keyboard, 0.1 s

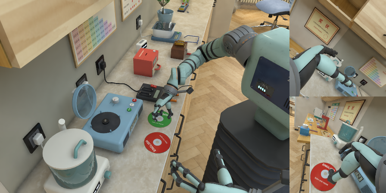R 71 692 675, 2 88 -47, -83 -25 -49, 37, tips 13 5 95, 13 73 96, 5 37 63. L 106 409 283, -30 6 95, 95 0 30, 81, tips 13 10 103, 18 -89 104, 3 -89 105. Camera 812, 0 64 77, 100 1 0

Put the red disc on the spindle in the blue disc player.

R> d5 f17 i5 l1 x1
